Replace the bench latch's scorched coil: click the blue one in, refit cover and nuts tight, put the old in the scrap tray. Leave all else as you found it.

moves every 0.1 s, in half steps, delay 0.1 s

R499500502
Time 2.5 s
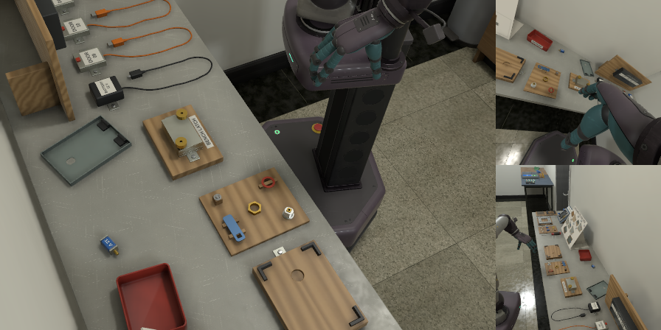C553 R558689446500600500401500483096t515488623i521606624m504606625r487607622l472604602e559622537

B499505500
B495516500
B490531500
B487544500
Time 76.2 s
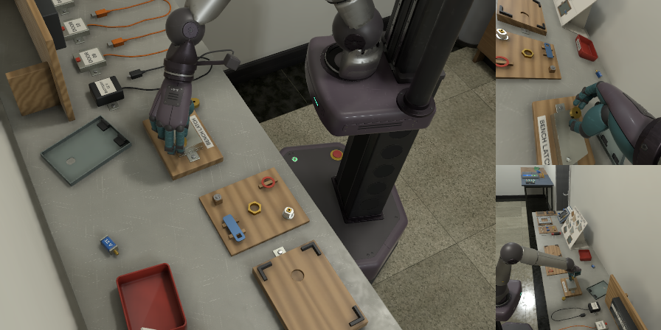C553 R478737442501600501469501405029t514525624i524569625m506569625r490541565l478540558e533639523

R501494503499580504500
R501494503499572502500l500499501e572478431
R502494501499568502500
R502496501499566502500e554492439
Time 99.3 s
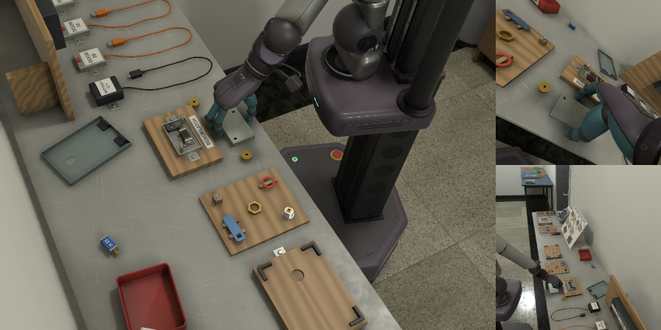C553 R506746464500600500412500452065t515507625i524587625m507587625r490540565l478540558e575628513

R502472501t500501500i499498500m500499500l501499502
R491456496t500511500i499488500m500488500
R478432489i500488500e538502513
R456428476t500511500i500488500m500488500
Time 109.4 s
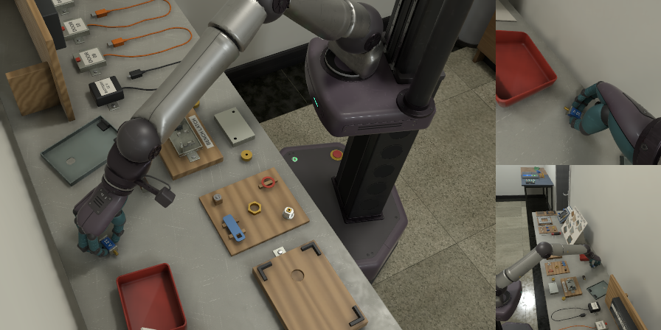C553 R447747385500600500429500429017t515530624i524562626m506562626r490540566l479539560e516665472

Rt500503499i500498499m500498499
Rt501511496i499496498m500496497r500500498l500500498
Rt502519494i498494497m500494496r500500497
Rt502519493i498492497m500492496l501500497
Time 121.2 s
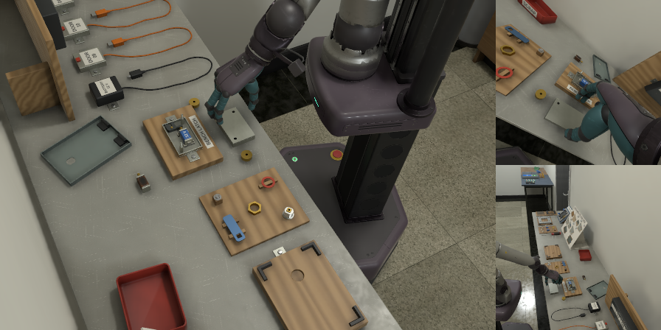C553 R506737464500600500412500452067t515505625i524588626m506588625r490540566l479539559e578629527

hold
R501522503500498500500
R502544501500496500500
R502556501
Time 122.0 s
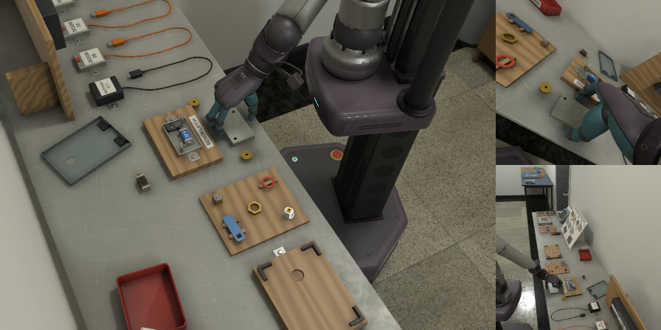C553 R506747464501600500413501450067t515505625i524588626m506588625r490540566l479539559e575628514

hold
R499500502
Rt500503500i500495500m500494500
Rt500509500i500489500m500488500
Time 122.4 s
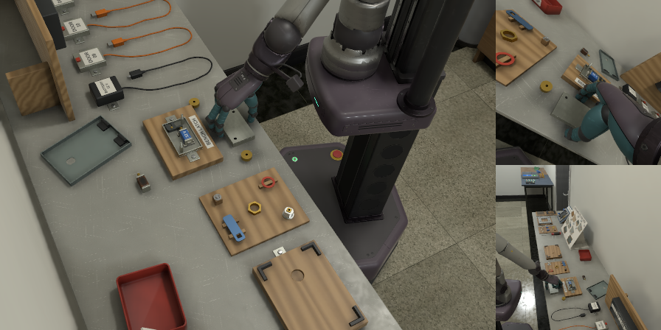C553 R506748464501600500413500450067t515505625i524588626m506588625r490540566l479539559e575628512

Rt500510500
Rt500509500i500496500m500499500
Rt500500499m500499499
Rt500508499i500496499m500495498r500500498l500500499
Rt501514498i499491499m500490498r500500497l500500497
Rt501518498i499490499m500490498
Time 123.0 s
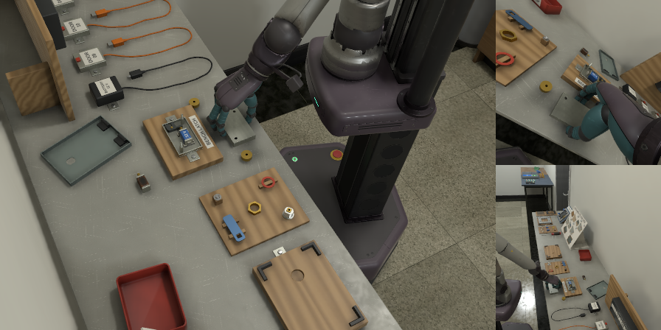C553 R506748464501600500413500451053t515511624i524580626m506579625r490540566l479539559e575628512

Rt501519497i499489498m500489498r500500497l501500497
Rt501520497r500500497
Rl501501498
Ri499490499r500500497l500500498
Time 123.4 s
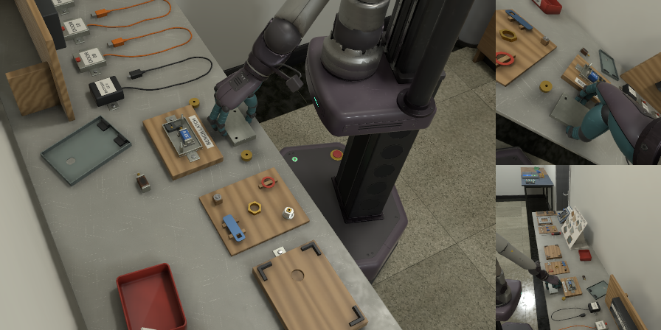C553 R506748464501600500413500451051t515512624i523577625m506577625r490540561l479540555e575628512

hold
Rr500500497l500500498
hold
hold
Rr499501499l500501499
hold
R500498500
Rr500501499l500501499
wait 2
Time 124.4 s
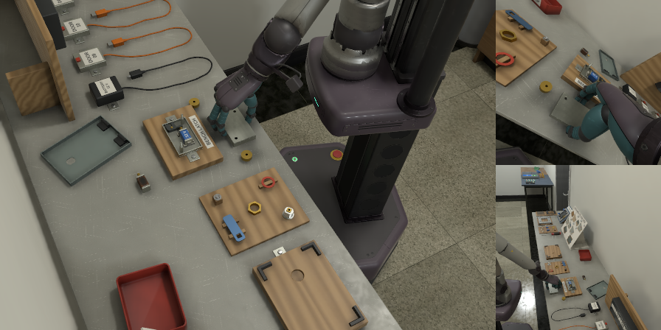C553 R506748464501600500413500451051t515512624i523578625m506577625r490541557l479541552e575628511

R499464502r500502499e505502564
R494428500e500508622
R476404491e484514635
R456404485e473514592
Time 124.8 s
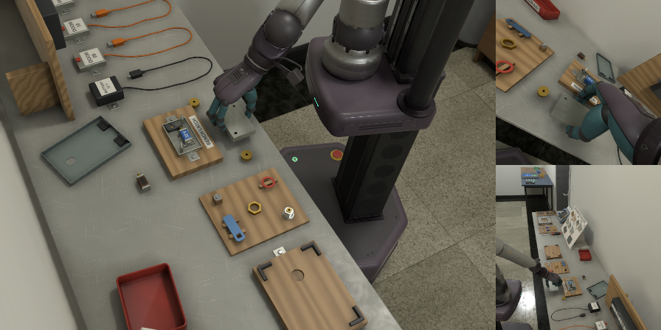C553 R505740463500600500413500450051t515512624i523578625m506577625r490543556l478542551e576628520

R450430480e475506531
R454460480e484498487
R460484482e489494461
R463492486e491494451
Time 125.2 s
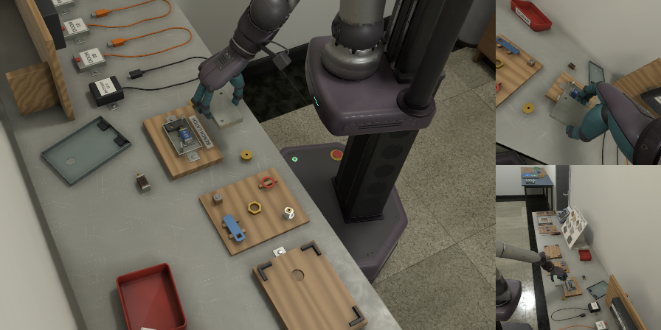C553 R497729460501600500413501451051t515512624i523578625m506577625r490543556l478542551e572630530

R463492486e490494453
R461490485499502502500e484496464
R459492484e469500481
R457496483e449506498
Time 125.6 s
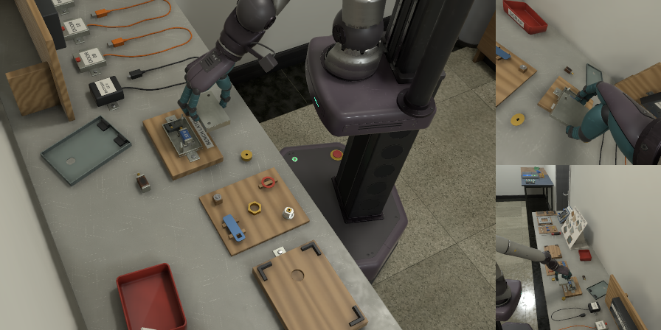C553 R491728457501600500413500451051t516512624i523578625m506577625r490543556l478542551e569629523

R455498483e436510510
R453500482
R453502482
R461512485
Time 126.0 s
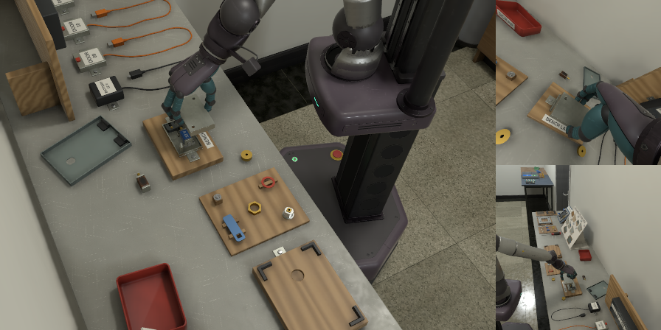C553 R482728454501600500413500451051t515512624i523578625m506577625r490543556l478542551e559630524

R470528488
R483530493
R493522497
hold
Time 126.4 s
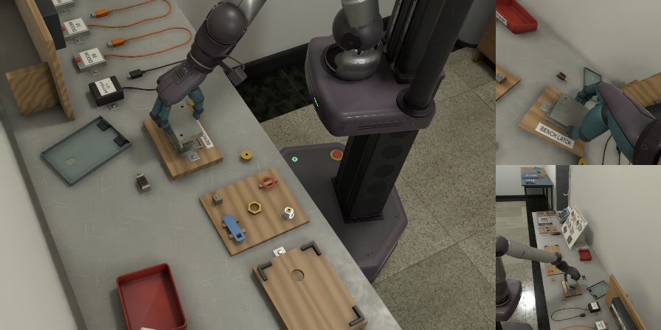C553 R477732451501600500413500451051t515512624i523578625m506577625r490543556l478542551e550632523

hold
hold
R503502503
R503508503
R503518503
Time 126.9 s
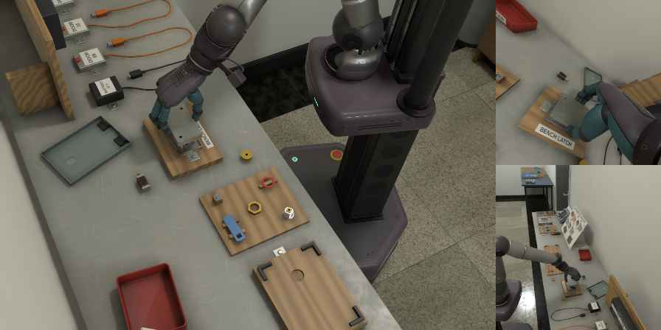C553 R477733451500600500413500451051t516512624i523578625m506577625r490543556l478542551e549633522

R503526503
R502532501
R502532501
R502522501
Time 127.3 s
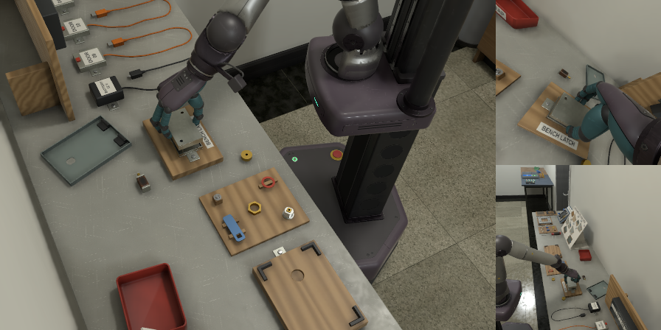C553 R477738452500600500413500451051t515512624i523578625m506577625r490543556l478542551e547633521

hold
hold
hold
hold
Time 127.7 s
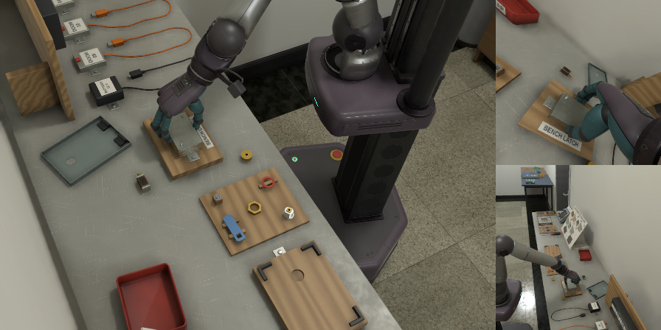C553 R477740451500600500413500451051t515512624i523578625m506577625r490543556l478542551e546633519

R501500503500498500500t500510499i500495499m500495499
Rt500501500i500500501m500499500
R501500503500498500500t500498500i500502500m500502500
Rt500496500i500504500m500504500
Rt500494500i500508499m500508500r500499502l500499501
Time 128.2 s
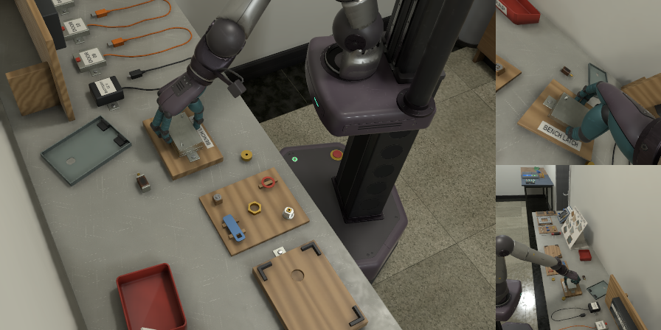C553 R477741452500600500413500450055t515509624i524579626m506579625r490543556l478542551e545633520

R502498501m500507500r500497503l500500503
Rt500499500i500504500r500499505l500499503
Rt500502500r500499503l501498506
Rr500501505
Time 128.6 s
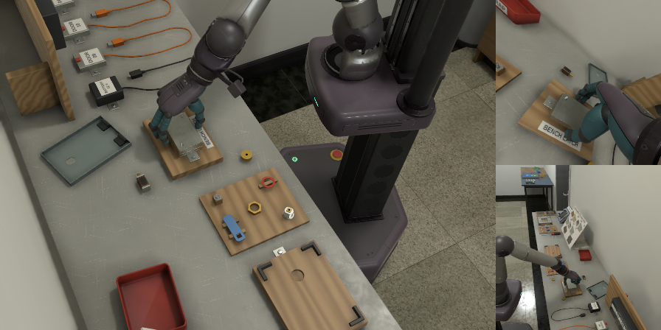C553 R477741451500600500413500450066t515505624i524586625m506586625r490541560l478541554e545634520

R502496501500498500500r500499505l500500503
R502484501500486500500r500499505l500500502
R501474503500468500500t500506500i500495500m500495500l500500502
R503474503500444500500e442548617
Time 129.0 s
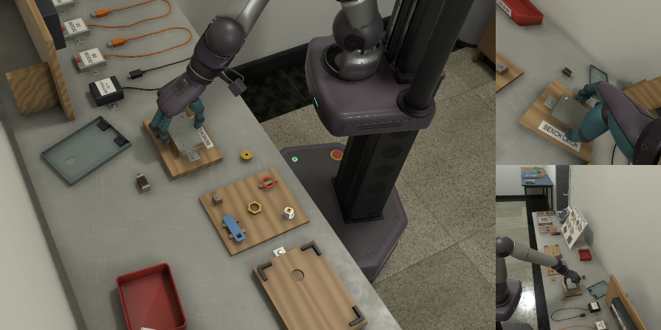C553 R477739451500600500416500446064t515507624i524586625m506586625r490540566l478540558e545634521

R501482503500422500500t500501500i500501500m500499500e403590655
R501484503498408499500t500505500i500498500m500498500r500500499l501500500e380634670
R499482504497400501500t499509500i500490500m500491500r499500500e377664652
R501480503497394501500t500504500i500498500m500498500e383676613
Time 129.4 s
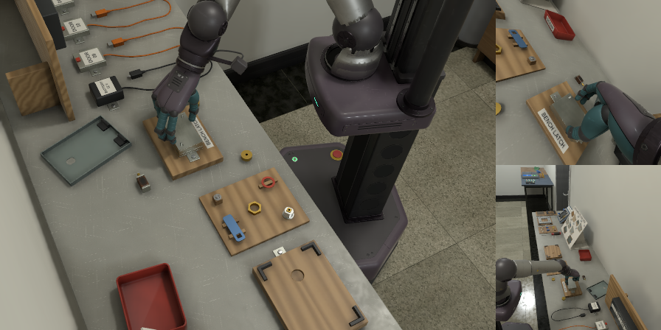C553 R477737451501600501448501415055t515513624i524583626m506582625r490540566l479539560e531646543

R508476501497388501500t500511499i500495499m500494499r500501498l500500498e389672564
R519476496498380499500t500503500i500494500m500495500r501500500l500499500e397652516
R533478493498374499500t500503500i500495500m500495500e407624475
R547486490500372500500t500501500i500496500m500496500r500500501l500500501e417596442
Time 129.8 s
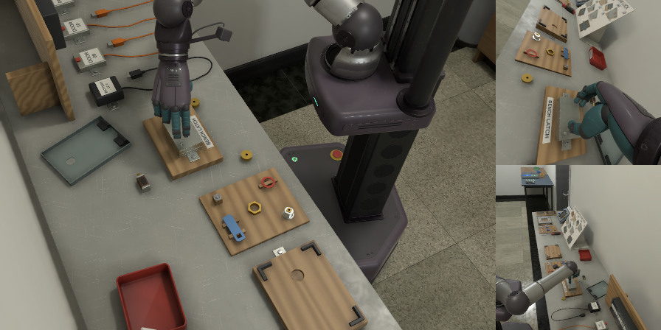C553 R479732451500600500513500401037t515521624i524574625m506574625r490540565l479539559e512675558

R563492486500372500500t500506499e428570420
R576496482500372500500t500501500e436550404
R590498479500372500500t500505500i500496500m500497500r500500499l500500499e445534393
R601500477502374501500t500498500i500500501m500500501r499500500l501500500e454524386
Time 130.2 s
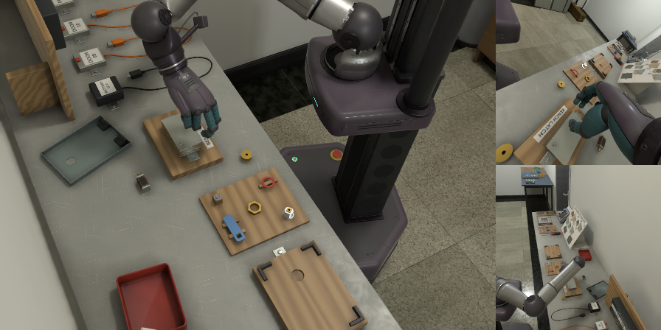C553 R489731449500600499578500438032t515524624i524572625m506571625r490540566l479539559e499689547

R613506475502376501500t500498500i500500501r500500501
R615512474502380501500i500501500m500501500r500500501l500500501e479484382
R594526479502400501500e495460402
R563538488502426501500e501464425
